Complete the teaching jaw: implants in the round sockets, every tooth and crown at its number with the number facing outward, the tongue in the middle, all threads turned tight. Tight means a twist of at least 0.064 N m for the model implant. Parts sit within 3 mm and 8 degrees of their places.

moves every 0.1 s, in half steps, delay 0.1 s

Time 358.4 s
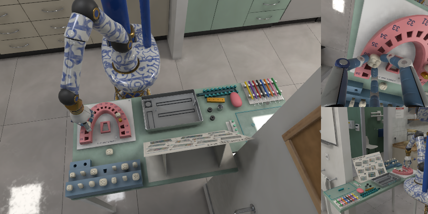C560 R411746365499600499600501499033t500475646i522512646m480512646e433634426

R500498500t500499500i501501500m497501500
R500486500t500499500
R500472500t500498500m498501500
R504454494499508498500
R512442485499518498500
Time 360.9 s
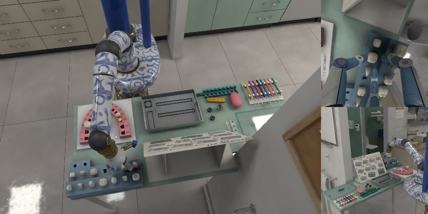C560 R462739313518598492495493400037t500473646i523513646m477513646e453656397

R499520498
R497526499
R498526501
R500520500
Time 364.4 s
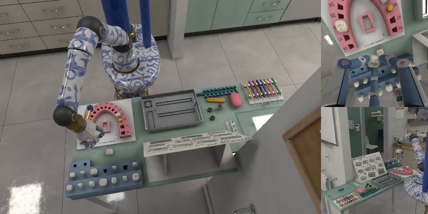C560 R425726344511599510586496449025t500479646i518510646m482510646e435640415

R430516560505442497500
R451542541505458497500
R475554522504478498500
R493550508
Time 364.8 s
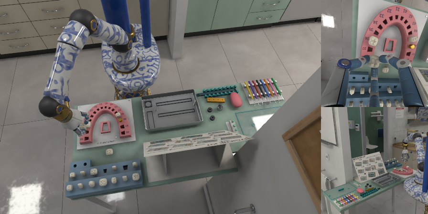C560 R411731356508598517599494485025t500479646i518510646m482510646e429641417

R500532500
R502514499501500502500
R500504500
hold
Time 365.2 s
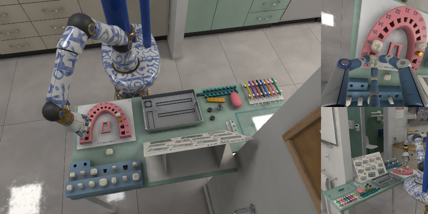C560 R411737356508598518599495486025t500479646i518510646m482510646e429642415

R500500500
hold
hold
R500502500504502498500
R501506497505506497500
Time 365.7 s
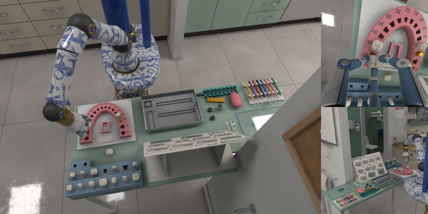C560 R411738356508598519599495486025t500479646i518510646m482510646e429642414

R501508497
R500510500
R499510503t500510496i488492494m510493495
R498512501
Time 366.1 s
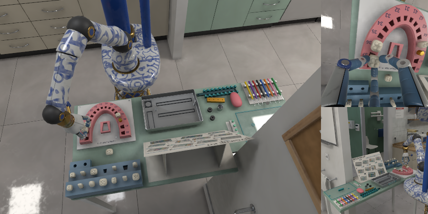C560 R411740356509598520598494483025t500479646i518510646m482510646e428644413

R500512500
R500510500
R500510500
R500510500
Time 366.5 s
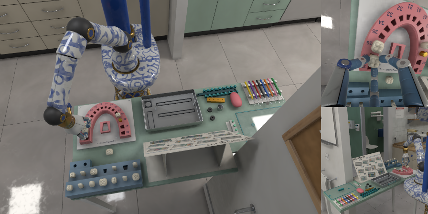C560 R411742356509598520598494483025t500479646i518510646m482510646e428645412

R500510500
R500510500
R500510500
R500512500
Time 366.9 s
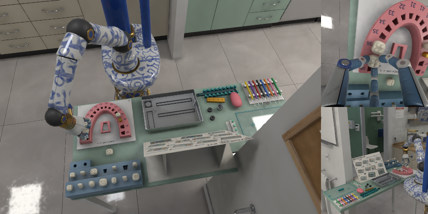C560 R411745356509598520598494483025t500479646i518510646m482510646e427645412

R500512500
hold
R500502500
hold
hold
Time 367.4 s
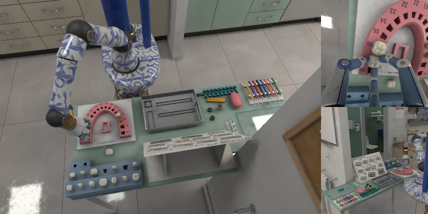C560 R411746356509598520598494483028t500478646i520511646m481510646e427646411

Rt500507497i492495496m506495497
Rt500502499i498499499m502499499
Rt500499500i501500500m499500500
Rt500498500i501501500m499501500
Rt500498500i501501500m498501500
hold
R500496500t500499500i501500500
R500486500
R500472500
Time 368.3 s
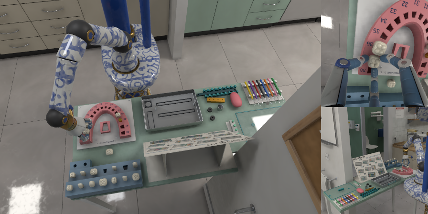C560 R411746356509598520598494484031t500476646i521512646m480511646e427645411

R501458502t500499500m499501500
R508448503i500501500
R530440505501500497500i501501500
R547446508
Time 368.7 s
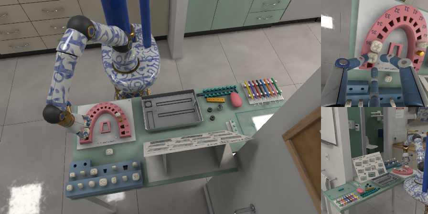C560 R412736356509598520598494483033t500475646i521512646m479512646e430641416

R552468509
R545494509m499501500
R527512504
R511520504
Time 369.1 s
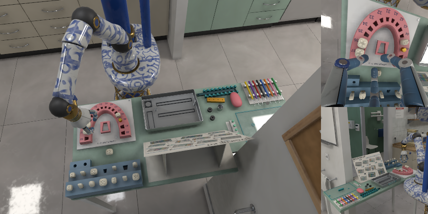C560 R423731358510598520598493483034t500475646i522513646m478512646e434638419

R501512502500500500500
hold
R500500500
hold
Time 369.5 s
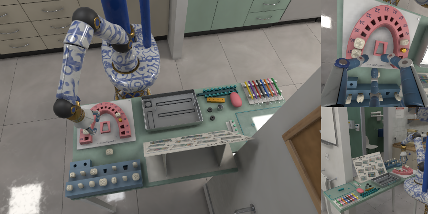C560 R423733358510598520598493483035t500475646i522513646m478513646e434638418

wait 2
B500497500
B500490500
B499481500
B499472500
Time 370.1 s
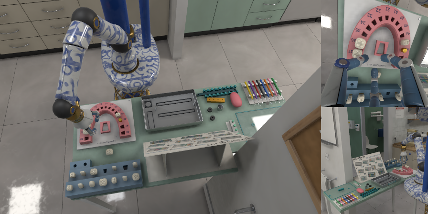C560 R421733358510598520598494483035t500475646i522513646m478513646e429638417

B499464500
B498458500
B498454500
B498451500
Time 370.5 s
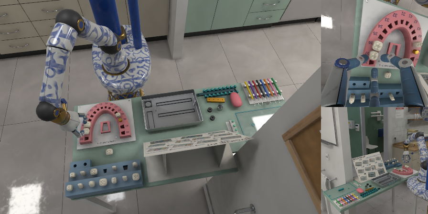C560 R404733355510598520598493483035t500475646i522513646m478513646e412638414

B498449500
B498450500
B498451501
B498456500
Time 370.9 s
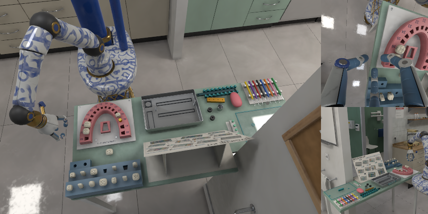C560 R382733351510598520598493483035t500475646i522513646m478513646e390638410

B498461500
B499469500
B499476500
B499486500
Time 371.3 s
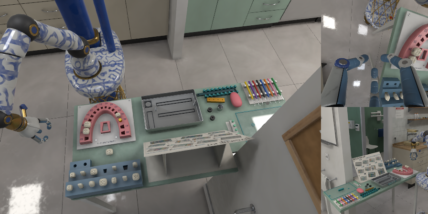C560 R366733348510597520598493484035t500475646i522513646m478513646e376638408

hold
hold
hold
hold
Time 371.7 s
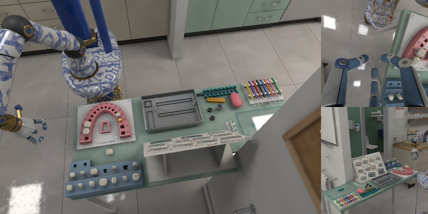C560 R364733348510598520598493484035t500475646i522513646m478513646e375638408

R516500496500502500500t500498500i501501500m499501500
R535502494498504501500
R555504490497506504500
R574504487496508505500
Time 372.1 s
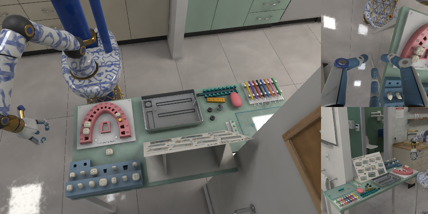C560 R370734347510598519598494481037t500474646i523513646m477514646e378638408

R596506482494512505500
R615508480493516508500
R623508478493518508500
R623510478490520507500
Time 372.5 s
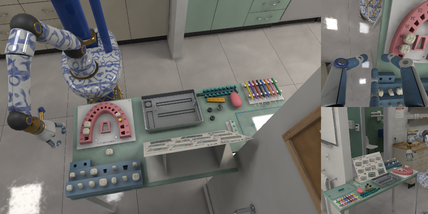C560 R392735343506599514596498472038t500473646i523513646m477514646e388637407

R623510478489522505500
R622508479489520505500
R621508477489518505500
R619510478489518505500
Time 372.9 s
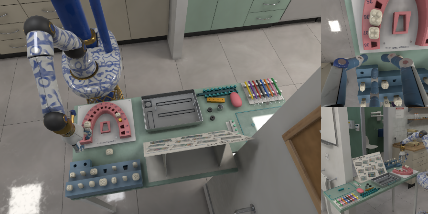C560 R420737338502600505591500457038t500473646i523513646m477514646e400639404

R601518482491516505500
R578528485495512503500
R545536491496506500500
R518538495496504500500
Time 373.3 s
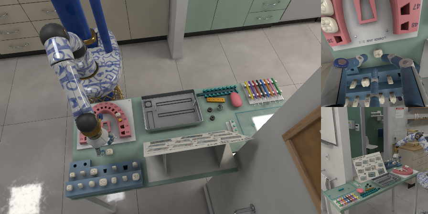C560 R440742335499600500586501448038t500473646i523513646m477514646e410644400

R503526501
R498514501
R498506501
hold
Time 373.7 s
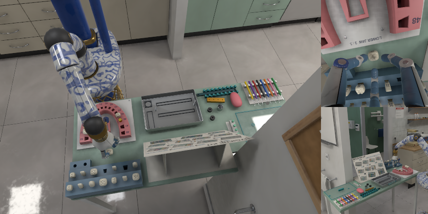C560 R441747334499600499585500447038t500473646i523513646m477514646e411645399

R500500500
hold
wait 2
R497506499500498500500
R495516498
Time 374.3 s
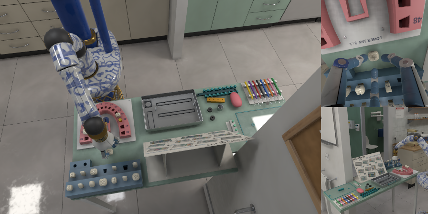C560 R441748334500600499585500447038t500473646i523513646m477514646e411645399

R496524500500498500500
R497528499
R500530500
R500526500
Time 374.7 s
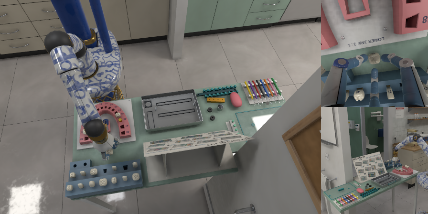C560 R440753334500600499586500448038t500473646i523513646m477514646e411648397

R500518500
R498512501
hold
hold
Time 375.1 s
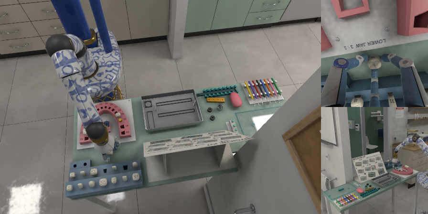C560 R440757334500600499586500448038t500473646i523513646m477514646e411649395

hold
Rt500504500i497498500m503498500
hold
Rt500504500i497498500
Rt500504500i496498500m503498500
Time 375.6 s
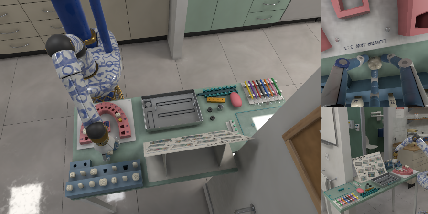C560 R440757334500600499586500448032t500477646i521512646m479512646e411649396

Rt500504500
Rt500499500i499499500m499500500
Rt500503498i496497498m504497498
Rt500508496i491494495m510494495
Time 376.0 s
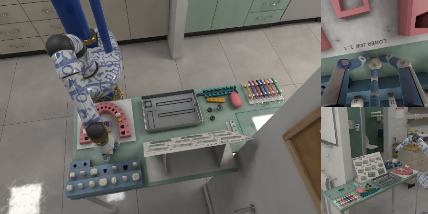C560 R440757334500600499586500448030t500477647i519511647m479512646e411649396

Rt500512495i487492493m514492493
Ri488493494m513493494
R500496500t500510496m512493495
R500488500
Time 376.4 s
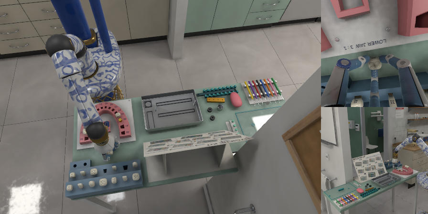C560 R440757334500600499586500448027t500479646i518511646m481511645e411649396

R500480500
R500474500502504499500
R502468504502512499500
R504462512500520500500
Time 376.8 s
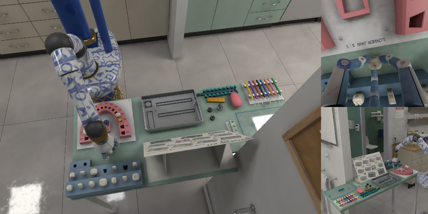C560 R440752334500600499584500446027t500479646i518511646m481511646e411646398

R510462529500532500500
R516462548500548500500
R523464567501566502500
R529462584501582502500
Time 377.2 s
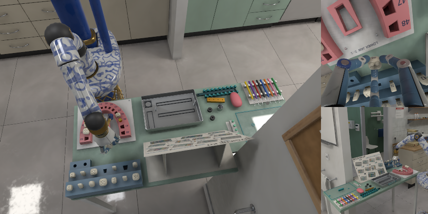C560 R443744342500600499564499423027t500479646i518511646m481511646e413639408

R531462592500592500500
R531462596502596499500
R527474589502588499500
R523496576503572501500
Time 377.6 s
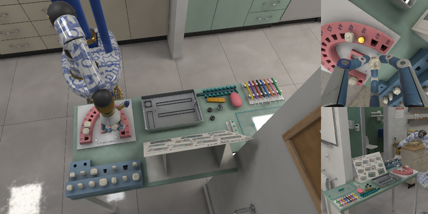C560 R450736363500600498500498400027t500479646i518511646m481511646e413630425

R518516554503550501500
R510528524501526502500
R503528505500510500500
R498518501
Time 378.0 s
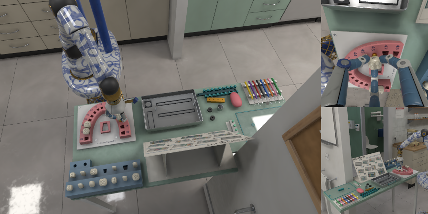C560 R453740372499600499469499405027t500479646i518511646m481511646e415630427

R497508499
hold
hold
R500500500i489492494
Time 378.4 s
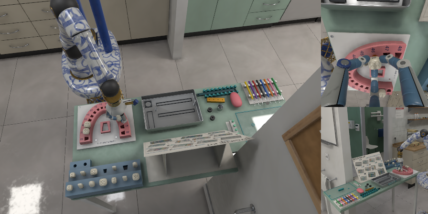C560 R452742372500600499468499405027t500479646i518511646m481511646e416630426

hold
hold
hold
R500500500500496500500
R501504502499490503500
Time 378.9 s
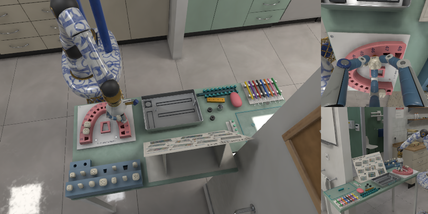C560 R452742372500600499469499405027t500479646i518510645m481511646e416630426

R501508502497490504500
R500510500
R498510501
R498510501
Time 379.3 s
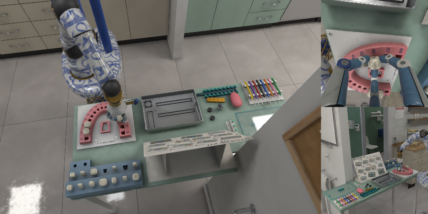C560 R452744372498600498474497404027t500479646i518510645m481511646e417631426

R500510500
R500512500
R500510500
R500506500
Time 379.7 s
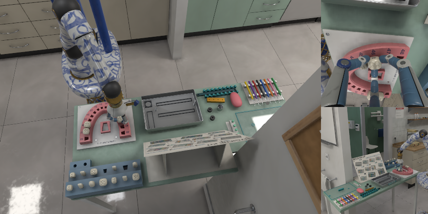C560 R452746372498600498474497404027t500479646i518510645m481511646e418632425

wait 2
Rt500508497i492494496m510494495
Rt500503499i497498499m504498499
Rt500499500i501500500m499500500
Rt500499500i501500500m499501500
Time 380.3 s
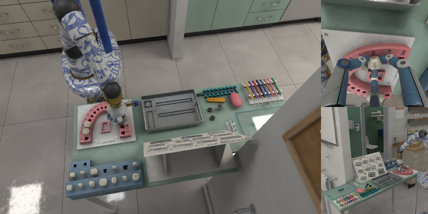C560 R452747372498600498474497404028t500479646i519511646m481512646e418632424

Rt500498500i501501500m499501500
Ri501501500m499500500
Rm499500500
hold
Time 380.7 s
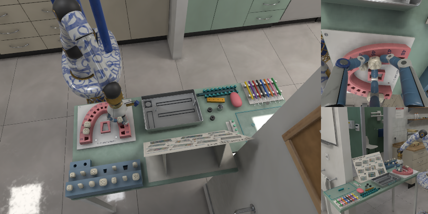C560 R452747372498600498474497404032t500476646i520512646m479513646e418632424

R500498500
R500486500t500499500
R500468500500498500500t500498500i501500500
R495448494500492500500i502501500m499500500
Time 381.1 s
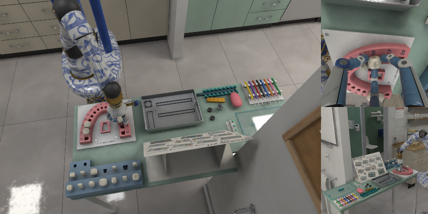C560 R452745372498600498474497404033t500476646i520512646m478513646e416631426

R489434483501484502500
R474446448499466503500
R455466411499448503500t500499500
R441480393499438503500m500501500
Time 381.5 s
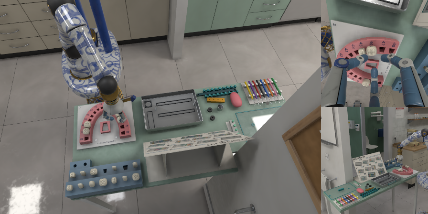C560 R448733364498600497494496400035t500474646i522513646m478513646e412630424

R438486392497432504500
R440486391496426505500
R439486389496420506500
R440486391496420506500
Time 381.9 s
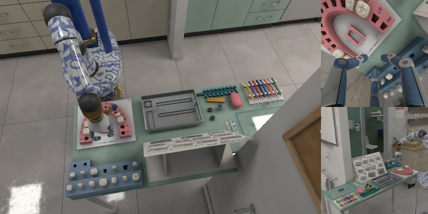C560 R435729340497600494546496411036t500473646i522513646m478513646e409636411

R440486391496418506500
R439486389496420509500
R439486389496424509500
R442486390497428508500
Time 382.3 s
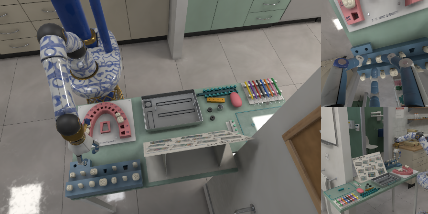C560 R422726315495599491588500453036t500473646i522513646m478513646e403647395

R442488390497432508500
R451504408496446506500
R465520430496462505500
R482528460496476505500
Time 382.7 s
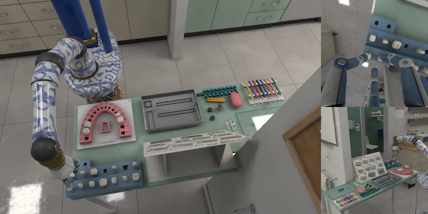C560 R410725294495599488600505497036t500473646i522513646m478513646e399666380

R494534483497486504500
R501526497
R502514499
hold
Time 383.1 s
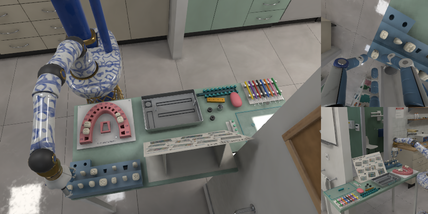C560 R408731290494599487600507506036t500473646i522513646m478513646e399669379

hold
hold
R500510500
R497520499
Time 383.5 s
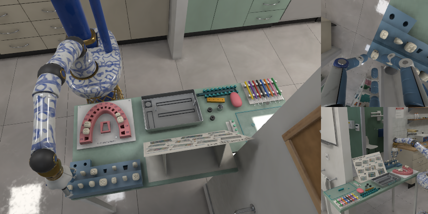C560 R409732290494599486600507506036t500473646i522513646m478513646e399669379

R497526499
R500528500
R500522500
R500512500
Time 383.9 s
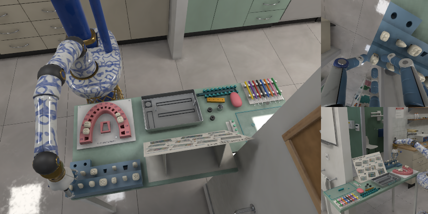C560 R408738290494599486600507506036t500473646i522513646m478513646e399670378

R500506500
hold
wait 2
Rt500504500i497498500m503498500
hold
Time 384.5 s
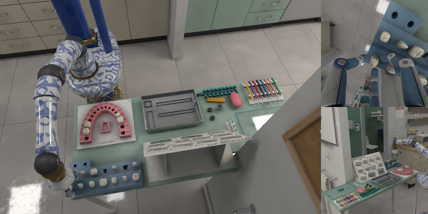C560 R408739290494599486600507506036t500474646i522513646m478513646e399670378

Rt500504500m503498500
Rt500504500i497498500m503498500
Rt500504500i497498500m503498500
Rt500504500m503498500
